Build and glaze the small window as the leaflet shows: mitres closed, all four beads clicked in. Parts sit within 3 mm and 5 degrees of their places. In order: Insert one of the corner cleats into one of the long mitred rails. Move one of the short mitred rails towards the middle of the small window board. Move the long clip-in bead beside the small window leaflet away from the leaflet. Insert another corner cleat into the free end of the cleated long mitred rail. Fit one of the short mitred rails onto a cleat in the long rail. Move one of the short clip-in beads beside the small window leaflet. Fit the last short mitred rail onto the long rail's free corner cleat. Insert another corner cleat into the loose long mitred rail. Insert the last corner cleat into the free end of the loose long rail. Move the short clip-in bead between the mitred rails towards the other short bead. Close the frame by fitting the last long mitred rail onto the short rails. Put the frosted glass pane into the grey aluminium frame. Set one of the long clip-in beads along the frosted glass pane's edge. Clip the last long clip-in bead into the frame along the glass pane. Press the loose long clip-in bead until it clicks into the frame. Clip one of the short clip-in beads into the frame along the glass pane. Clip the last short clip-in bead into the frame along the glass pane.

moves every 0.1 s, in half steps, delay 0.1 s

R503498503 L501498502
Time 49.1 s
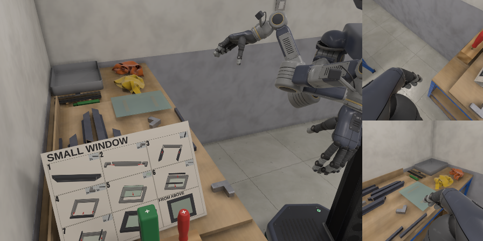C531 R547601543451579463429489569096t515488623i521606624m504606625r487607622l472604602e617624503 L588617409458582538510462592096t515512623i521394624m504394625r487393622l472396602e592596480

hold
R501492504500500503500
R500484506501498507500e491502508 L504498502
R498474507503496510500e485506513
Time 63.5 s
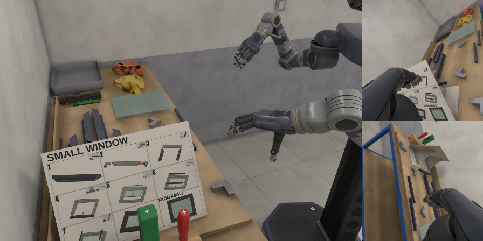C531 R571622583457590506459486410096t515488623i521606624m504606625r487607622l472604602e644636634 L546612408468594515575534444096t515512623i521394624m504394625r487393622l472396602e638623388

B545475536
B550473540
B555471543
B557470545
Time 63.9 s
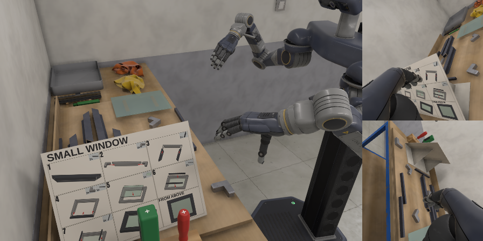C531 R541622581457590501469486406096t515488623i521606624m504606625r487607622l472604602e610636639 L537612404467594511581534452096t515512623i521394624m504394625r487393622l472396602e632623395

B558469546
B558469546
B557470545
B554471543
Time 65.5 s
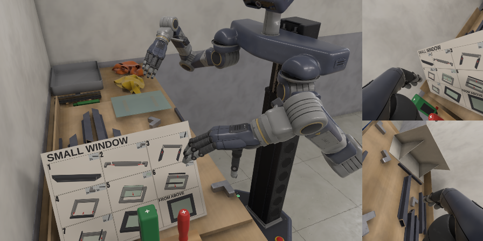C531 R468622557459590488499486401096t515488623i521606624m504606625r487607622l472604602e511636633 L517612387465594500592534479096t515512623i521394624m504394625r487393622l472396602e609623408

hold
hold
hold
hold
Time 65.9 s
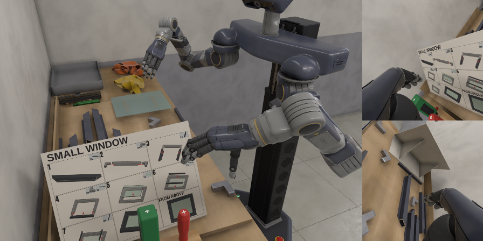C531 R467622557459590488499486401096t515488623i521606624m504606625r487607622l472604602e511636633 L517612387465594500592534479096t515512623i521394624m504394625r487393622l472396602e609623408

Ri501500500r500492501l500499501
Ri502500500m501500500r500462496l502480507
Rm502500500r502437471l505448499
Ri502500500r502446450l507437471
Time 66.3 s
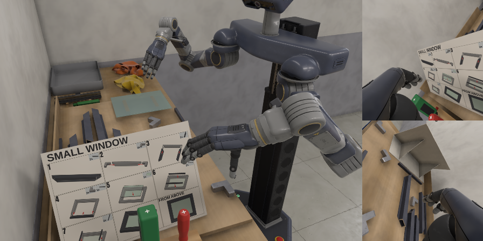C531 R467622557459590488499486401096t515488623i522605624m504606625r487582621l473593607e511636633 L517612387465594500592534479096t515512623i521394624m504394625r487393622l472396602e609623408

Rr502472451l505457452
Rr501495472l502486460
Rl500500484
Rr500501497l501500497
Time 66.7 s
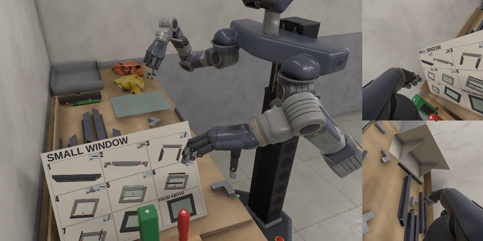C531 R467622557459590488499486401096t515488623i524605624m506606625r490540567l479538562e511636633 L517612387465594500592534479096t515512623i521394624m504394625r487393622l472396602e609623408

Rl501500498
Rr500500499 Li501500500r500508501l500501501
Li502500500m501500500r500538496l502520507
Lm502500500r502563471l505552499
Li502500500r502554450l507563471
Lr503528451l505543452
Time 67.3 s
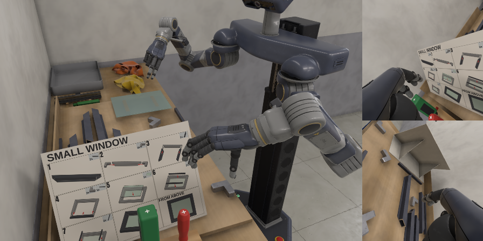C531 R467622557459590488499486401096t515488623i524605624m506606625r490540566l479539560e511636633 L517612387465594500592534479096t515512623i523395624m505394625r487432616l474419609e609623408

Ll502514460
Ll500500484
Lr500499497l501501497
R502506499500510500500t500508501i500489501m500492500 L507498515497502500500r500500499l501500498
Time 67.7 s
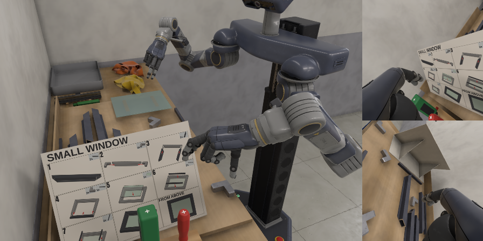C531 R467622557459590488499486401096t515488623i524605624m506606625r490540566l479539560e511636633 L517612387465594500592534479096t515512623i524395624m506394625r490460568l478461562e609623408

R501518492500526497500t500512501i500485501m500488500 L518496534490508498500r500500499
R503528487500544494500t500512501i500487500m500488500 L532496557483512496500
R501536483501558492500t500512500i500489500m500488500 L543500576478516495500
R500542482501564492500t500513500i500488500m500488500 L548508588475518495500e540510511
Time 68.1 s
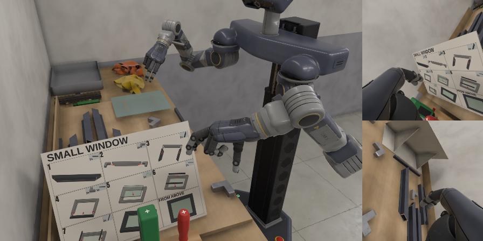C531 R467626555460592496480487403079t515499624i524591625m506595625r490540566l479539560e511636633 L520612394467594495591531472096t515512623i524395624m506394625r490460566l479462560e612624408

R499546480501568492500t500513500i500487500m500488500 L549518590476520496500e544518515
R499546480499568493500t500512500i500490500m500488500 L546528586476520496500
R499546480498568494500t500504500i500495500m500495500 L544536581476520499500
R497546481496568493500t500503500m500495500e429464450 L538538570482518500500
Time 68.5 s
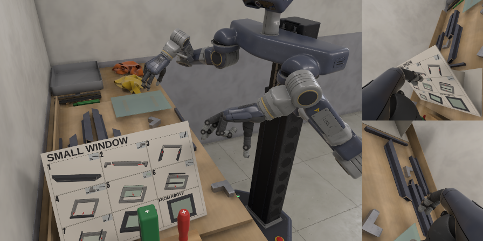C531 R467637552469594515434491425050t515513624i524577625m506581625r490540566l479539560e505629631 L531616413468593481587521455096t515512623i524395624m506394625r490460566l479461560e621628412

R497546481495568494500t500503500m500497500e431444448 L528530552486512499500
R497548481495568494500t500499500i500499500m500499500e434424443 L519518531492508499500
R496550483495568494500t500507499i500496499m500497499r500500499l500501498e439424436 L510506515
R497550484493568495500t500502500i500499500m500499500r501500500l500501499e447440427
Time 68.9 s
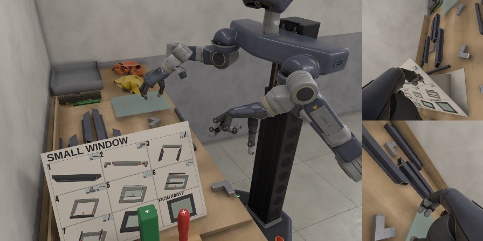C531 R467648548485596524405493468044t515517624i524575625m506576625r490540566l479539560e490618620 L536622424466590473582514444096t515512623i524395624m506394625r490460566l479461560e625634416

R498552486492568496500t500507499i500497499m500496499r500500499e457452429
R498552486492568496500t500499500i500502500m501500500r500500501e464462429
R498550486492568496500e469472429
R498544488490558498500e480480441
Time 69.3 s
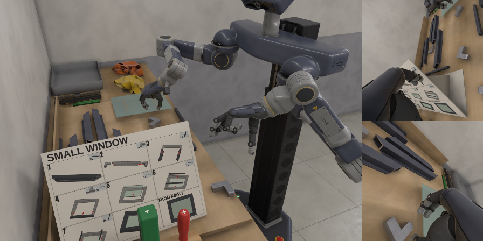C531 R467660544501597523402497520036t515521624i524572625m506573625r490540566l479539559e480607604 L537623425466590474581514444096t515512623i524395624m506394625r490460566l479461560e625635415

R499536493493546498500e487486456
R500522497496530498500e493494472
R502508499e498494491
Re500498500 L501498502
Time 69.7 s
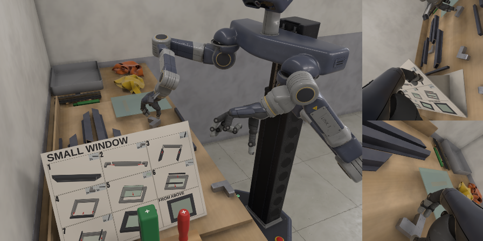C531 R467668542510598517415500553040t515519624i524575625m507575625r490540566l479539559e477603595 L537623425466590474581514444096t515512623i524395624m506394625r490460566l479461560e626634416

hold
hold
hold
hold
R498500501
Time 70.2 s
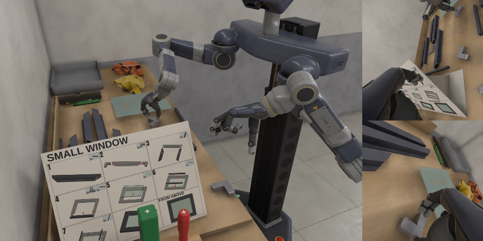C531 R467668542510598516416500554040t515519624i524575625m507575625r490540566l479539559e477603595 L537622425466590474581514444096t515512623i524395624m506394625r490460566l479461560e625634416

hold
R500500503
hold
hold
R503522500e498496494
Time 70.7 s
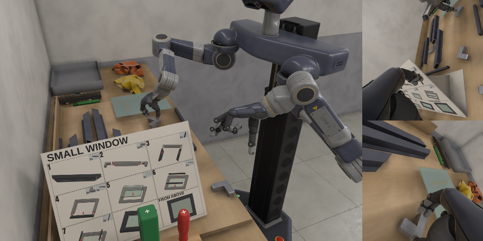C531 R466668542510598516415500553040t515519624i524575625m507575625r490540566l479539559e477603595 L537622425466590474581514444096t515512623i524395624m506394625r490460566l479461560e625634416

R504544499e495492488
R503550500498500501500e496490483
R501544502e496490483
R501524502e498494488
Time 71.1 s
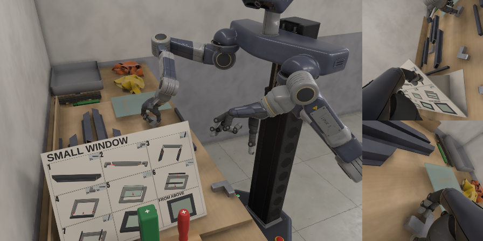C531 R467676541510598516415500553040t515519624i524575625m507575625r490540567l479539559e476602592 L537622425466590474581514444096t515512623i524395624m506394625r490460566l479461560e625634416

hold
hold
hold
R501500502t500503500i500497500m500497500 Lt500496501i500507501m500504500
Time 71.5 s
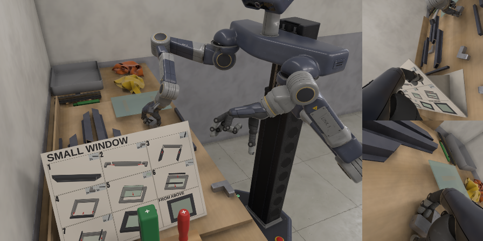C531 R467679541510598516415500553040t515519624i524575625m507575625r490540567l479539559e476601591 L537622425466590474581514444096t515512623i524395624m506394625r490460566l479461560e625634416

Rt500504500m500496500 Lt500495501i500508501m500505500
Ri500496500m500496500 Lt500496501i500507501m500505500
Rt500503500i500497500m500496500 Lt500493501i500505500m500505500
Rt500503500i500497500m500496500 Lt500494500i500505500m500505500
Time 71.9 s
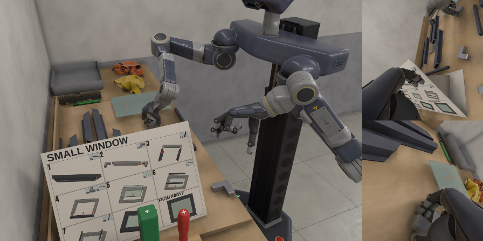C531 R466679541510598516415500553033t515523624i524571625m507571625r490540567l479539559e476601591 L537622425466590474581514444092t515508624i524403626m506399625r490460566l479461560e625634416

Rt500503500i500497500m500496500 Lm500505500
Rt500503500i500497500m500496500 Lt500496500i500504500m500505500
Rt500503500i500497500m500496500 Lt500495500i500505500m500505500
Rt500503500i500497500m500496500 Lt500494500m500505500
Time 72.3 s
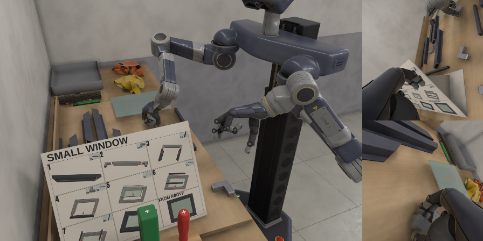C531 R466679541510598516415500553026t515526624i524567625m507566625r490540567l479539559e476601591 L537622425466590474581514444079t515501624i524409625m506405625r490460566l479461560e625634416

Rt500503500i500497500m500496500 Li500504500m501505500
Rt500503500i500497500m499500500 Lt500495500i500505500m501505500
Rt500499500i500497500 Lt500495500m500505500
Ri500497500 Lt500495500i500505500m500505500
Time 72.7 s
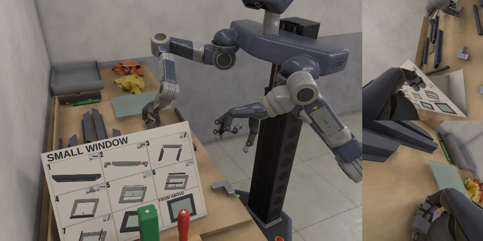C531 R466679541510598516415500553021t515528624i524564625m506564625r490540567l479539559e476601591 L537622425466590474581514444066t515494624i524415625m507411625r490460566l479461560e625634416

Rt500504499i500499500m500498499r500500499 Lt500495500i500505500m500505500
Rt501515496i499495498m500493497r500500497l500500498 Lt500496500i500505500m500505500
Rt502525493i498491497m500489496 Lt500496500i500505500m500505500
Rt502526491i498488496m500488495r500500497l501500497 Lt500496500i500505500m500505500
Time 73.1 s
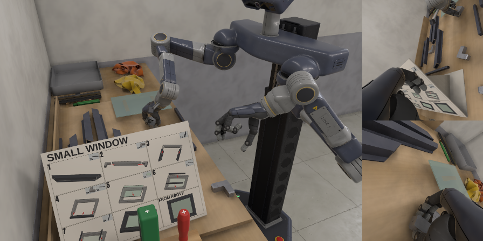C531 R467679541510598516415500553019t515529624i524563625m506563624r490540565l479540558e476601591 L537622425466590474581514444055t515489624i524420625m506417625r490460566l479461560e625634416

Rm499488495r500500497 Lt500496500i500505500m500505500
Ri498487496m499487495r500500497l501501498 Lt500496500i500505500m500505500
Rr500500497l500500498 Lt500496500i500505500m500505500
Rr500500497l500500498 Lt500496500i500505500m500505500
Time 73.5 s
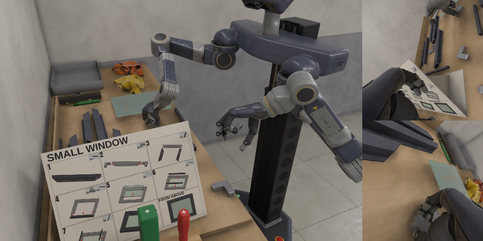C531 R467679541510598516415500553018t515530624i523563625m506563625r490540561l479540556e476601591 L537622425466590474581514444044t515484624i524427626m506424625r490460566l479461560e625634416

Lt500496500i500505500m500505500
Rr500501497l500501498 Lt500496500i500505500m500505500
Lt500496500i500506500m500505500
Lt500496500i500506500m500505500
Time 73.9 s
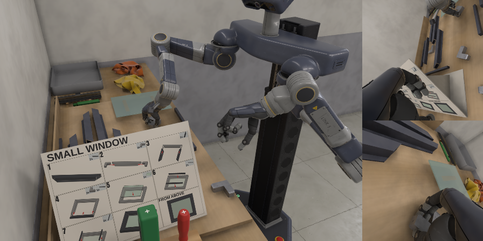C531 R466679541510598516415500553017t515530624i523563625m506563625r490540558l479540553e476601591 L537622425466590474581514444033t515480624i524433626m506430625r490460566l479461560e625634416

Rr499501499l500501498 Lt500495500i500506500m500505500
Lt500495500i500506500m500505500
Lt500495500i500506500m500505500
Rr500501499 Lt499495500m500505500
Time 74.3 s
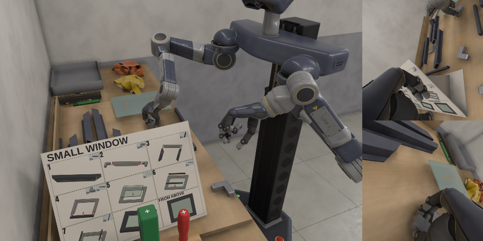C531 R466679541510598516415500553017t515530624i523563625m506563625r490541557l478542551e476601591 L537622425466590474581514444021t516474624i524440626m506436625r490460566l479461560e625634416

Lt499495500m500505500
Lt500495500m500505500
Lt500495500m500504500
Lt500495500
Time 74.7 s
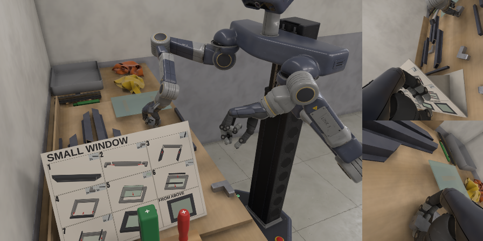C531 R466679541510598516415500553017t515530624i523563625m506563625r490542556l478542551e476601591 L537622425466590474581514444010t515468625i524443626m506442625r490460566l479461560e625634416

Lt500499500i500501500
Lt500494498i499503499m500503499r500499499l500499499
Lt500497500i500500499m500500499
Lt500498500i500499500m500499500
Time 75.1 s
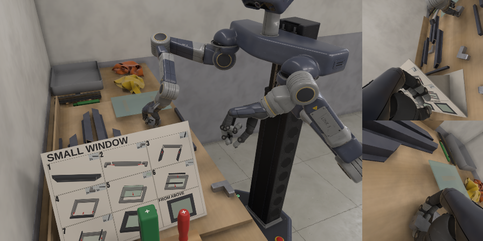C531 R466679541510598516415500553017t515530624i523563625m506563625r490542556l478542551e476601591 L537622425466590474581514444003t515463624i523445625m506445625r490460566l479461560e625634416

hold
R503496503 L500500506r500500501
R503474503 L489502530503498500500
R500450503500498500500t501524491r500501499e507458502 L475506557508494501500e484494493
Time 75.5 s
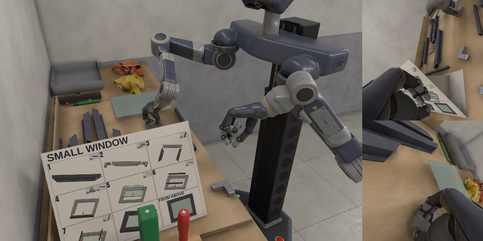C531 R467678541510598516415500553017t515530624i523563625m506563625r490542556l478542551e476601591 L536623426466591474582515444004t515463624i524443625m506443625r490459566l479461559e625635416

R493440501500484500500e513442510 L462508582513492503500e474488488
R486442502500468500500e516466531 L454510598514492504500e458486481
R477460504501450502500e518498553 L448512603515492506500e442482478
R468478506501436502500e522520567 L441514601515490506500e428476477
